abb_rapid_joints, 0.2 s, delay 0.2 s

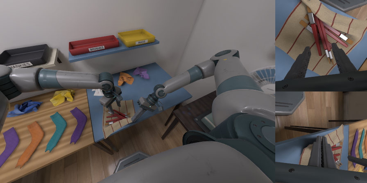R joints 85 56 -124 130 94 -22 -117, 378 -108 57, -11 71 -69, 18 70 69, 2. L joints 92 14 -107 111 85 -74 -47, 484 -16 88, 0 0 -100, -57 82 0, 57. Torso joints 708. Base. Head -23 49. Camera 127 -31 649, 60 -25 -76, -38 -92 0
T_ROB_R: MoveAbsJ [84.8,55.8,-123.8,129.7,94.4,-22.2,-117.0], vmax, fine, tool0;
T_ROB_R: g_MoveTo 2.0;
T_ROB_L: MoveAbsJ [91.6,13.5,-107.1,111.4,85.1,-73.8,-46.8], vmax, fine, tool0;
T_ROB_L: g_MoveTo 56.7;
Set_torso [707.5];
Set_base [0.0,0.0,0.0];
Set_head [-22.6,49.2];

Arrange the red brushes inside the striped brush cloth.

T_ROB_R: MoveAbsJ [84.8,55.8,-123.8,129.7,94.3,-22.2,-116.9], vmax, fine, tool0;
T_ROB_R: g_MoveTo 0.0;
T_ROB_L: MoveAbsJ [91.1,14.3,-107.5,111.4,84.4,-73.5,-45.5], vmax, fine, tool0;
T_ROB_L: g_MoveTo 48.7;
